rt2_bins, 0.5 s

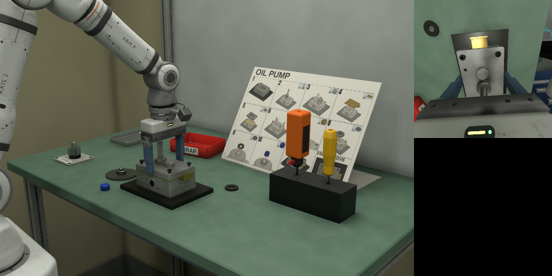R 510 -6 74, 0 1 -100, -100 -8 0, 90. Camera -182 -963 491, 63 72 -29, 75 -66 -2

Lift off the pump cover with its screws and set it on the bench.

0 129 128 177 128 128 128 70
